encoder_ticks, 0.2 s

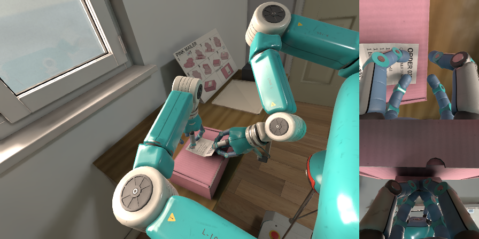R joints 123 22 -99 130 50 -88 88, 405 13 835, 80 13 -59, 29 77 57, 2, tips 0 -7 123, 6 0 123, 0 8 123, -7 0 123. L joints 93 26 -61 86 78 -100 -55, 510 25 832, 16 2 -99, 64 76 12, 39, tips 0 26 124, 27 0 123, 0 -26 123, -26 0 123. Torso joints 260. Base. Camera 205 341 1273, 57 -55 -61, -78 -59 -20
3448,2301,918,3521,2613,1048,3051,2,0,-7,123,6,0,123,0,8,123,-7,0,123,3109,2349,1353,3022,2934,913,1425,39,0,26,124,27,0,123,0,-26,123,-26,0,123,260,0,0,2048

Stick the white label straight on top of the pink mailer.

3448,2300,919,3521,2614,1048,3051,0,0,1,118,-7,0,116,0,-5,116,5,0,116,3098,2374,1371,3049,2946,917,1428,39,0,26,124,26,0,123,0,-26,123,-27,0,123,260,0,0,2048
